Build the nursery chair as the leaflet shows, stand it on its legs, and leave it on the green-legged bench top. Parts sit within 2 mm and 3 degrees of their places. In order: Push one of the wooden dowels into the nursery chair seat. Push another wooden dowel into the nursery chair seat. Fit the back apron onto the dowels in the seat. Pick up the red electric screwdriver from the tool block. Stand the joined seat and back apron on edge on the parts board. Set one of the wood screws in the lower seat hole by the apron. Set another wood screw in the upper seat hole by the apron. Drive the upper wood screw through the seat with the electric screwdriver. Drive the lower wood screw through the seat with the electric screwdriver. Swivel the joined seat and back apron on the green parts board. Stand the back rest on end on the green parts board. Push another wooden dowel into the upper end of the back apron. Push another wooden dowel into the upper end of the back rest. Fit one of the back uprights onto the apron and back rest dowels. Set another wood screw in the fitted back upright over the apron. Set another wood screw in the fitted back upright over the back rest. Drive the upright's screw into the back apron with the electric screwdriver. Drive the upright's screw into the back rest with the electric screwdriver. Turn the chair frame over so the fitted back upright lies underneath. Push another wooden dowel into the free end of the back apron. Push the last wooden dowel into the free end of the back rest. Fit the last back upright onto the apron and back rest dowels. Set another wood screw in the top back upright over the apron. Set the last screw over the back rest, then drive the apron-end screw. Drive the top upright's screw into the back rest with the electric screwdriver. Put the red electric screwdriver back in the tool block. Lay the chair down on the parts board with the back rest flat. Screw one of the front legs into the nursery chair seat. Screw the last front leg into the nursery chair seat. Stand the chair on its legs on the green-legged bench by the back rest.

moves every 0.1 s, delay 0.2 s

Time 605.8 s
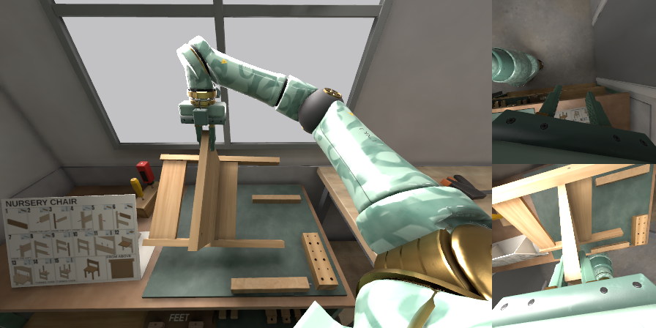C533 R471559357499600499600501502020e539524339 L351563256491596475405499530046e379518201 E463533

hold
hold
hold
hold
hold
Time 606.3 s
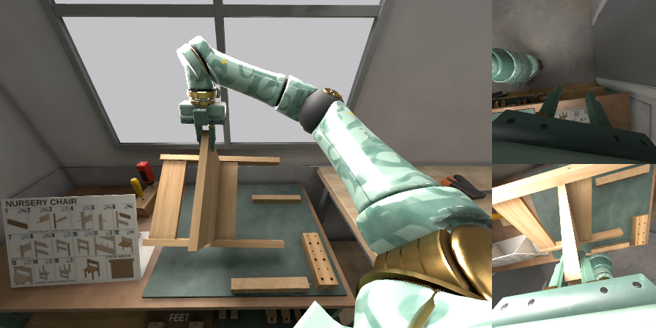C533 R471559357499600499600501502020e539524339 L351563256491596475405499530046e379518201 E463533

hold
hold
hold
hold
hold
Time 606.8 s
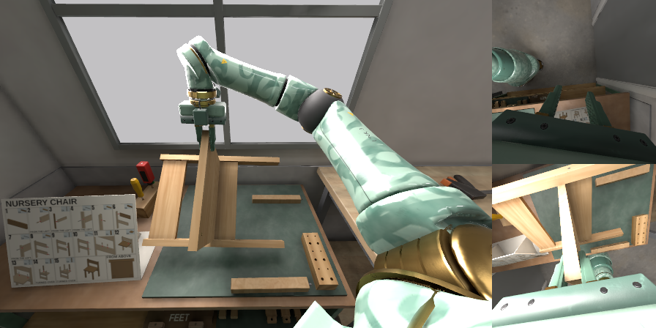C533 R471559357499600499600501502020e539524339 L351563256491596475405499530046e379518201 E463533

hold
hold
hold
hold
hold
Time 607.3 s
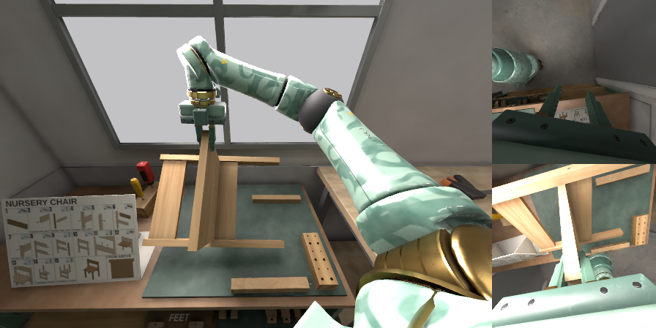C533 R471559357499600499600501502020e539524339 L351563256491596475405499530046e379518201 E463533

hold
hold
hold
hold
hold
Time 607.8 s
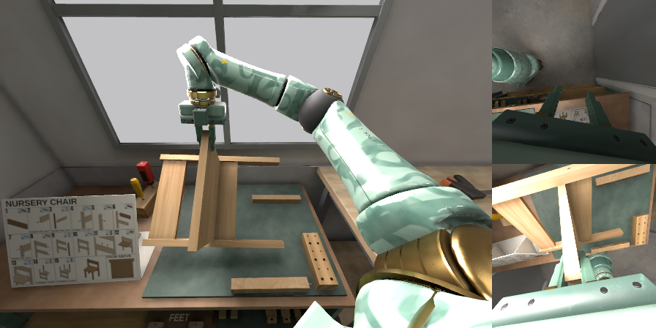C533 R471559357499600499600501502020e539524339 L351563256491596475405499530046e379518201 E463533

hold
hold
hold
hold
hold
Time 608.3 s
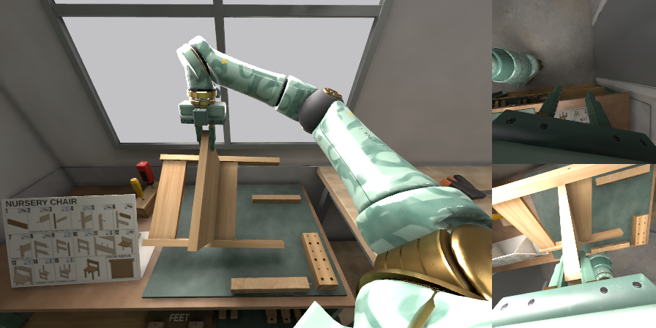C533 R471559357499600499600501502020e539524339 L351563256491596475405499530046e379518201 E463533

hold
hold
hold
hold
hold
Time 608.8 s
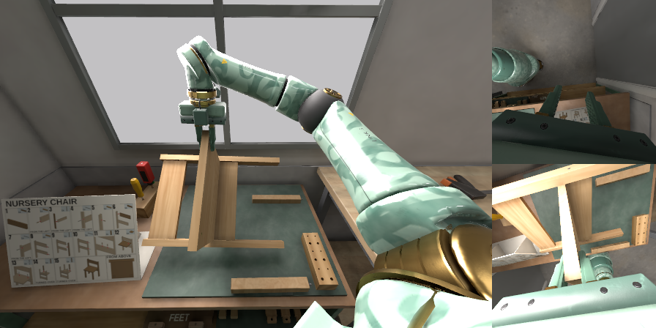C533 R471559357499600499600501502020e539524339 L351563256491596475405499530046e379518201 E463533

hold
hold
hold
hold
hold
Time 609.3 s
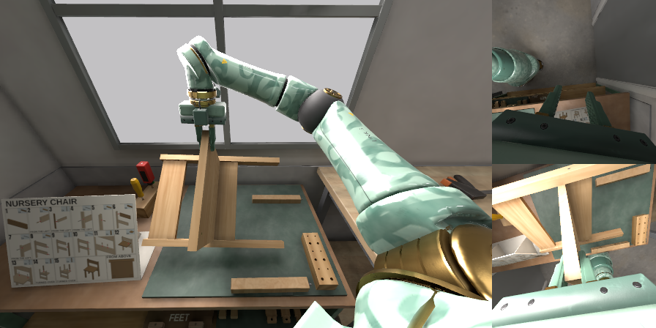C533 R471559357499600499600501502020e539524339 L351563256491596475405499530046e379518201 E463533

hold
hold
hold
hold
hold
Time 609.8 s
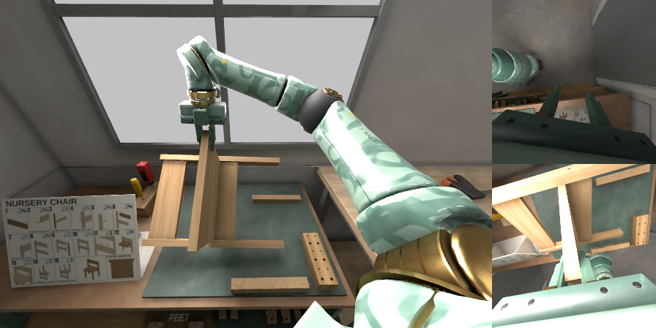C533 R471559357499600499600501502020e540524339 L351563256491596475405499530046e379518201 E463533

hold
hold
hold
hold
hold
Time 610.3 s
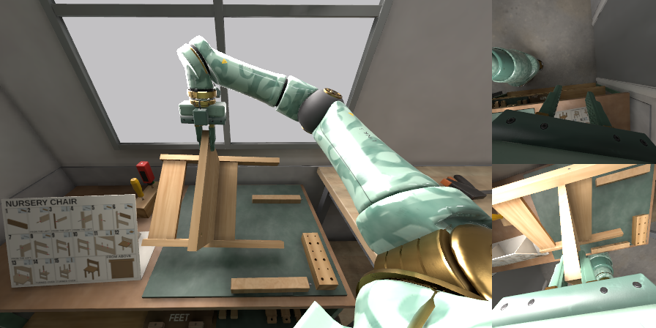C533 R471559357499600499600501502020e540524339 L351563256491596475405499530046e379518201 E463533

hold
hold
hold
hold
hold
